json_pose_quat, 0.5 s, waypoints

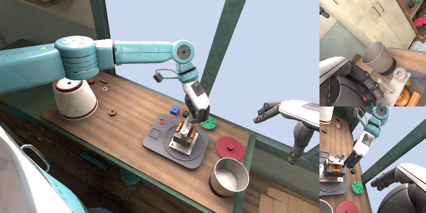R 526 -321 295, 0 0 -100, 55 84 0, 96, tips 15 -12 123, 23 101 126, 7 106 126. L 551 -110 153, -1 -5 -100, 17 98 -5, 0, tips 5 -48 118, 23 -55 124, 7 -56 124. Base. Camera 165 -236 657, 53 37 -76, 63 -78 7
{"right": {"position": [0.526, -0.321, 0.295], "rotation": [0.000, -0.287, -0.958, 0.000], "gripper": 0.096, "thumb": [0.015, -0.012, 0.123], "index": [0.023, 0.101, 0.126], "middle": [0.007, 0.106, 0.126]}, "left": {"position": [0.551, -0.110, 0.153], "rotation": [0.001, -0.085, -0.996, 0.025], "gripper": 0.000, "thumb": [0.005, -0.048, 0.118], "index": [0.023, -0.055, 0.124], "middle": [0.007, -0.056, 0.124]}, "base": [0.000, 0.000, 0.000]}

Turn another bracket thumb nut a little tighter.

{"right": {"position": [0.575, -0.269, 0.222], "rotation": [-0.002, -0.326, -0.945, -0.003], "gripper": 0.081, "thumb": [0.015, -0.001, 0.125], "index": [0.023, 0.092, 0.126], "middle": [0.007, 0.093, 0.126]}, "left": {"position": [0.549, -0.107, 0.160], "rotation": [0.003, -0.086, -0.996, 0.021], "gripper": 0.028, "thumb": [0.013, -0.023, 0.125], "index": [0.024, -0.068, 0.125], "middle": [0.006, -0.068, 0.125]}}
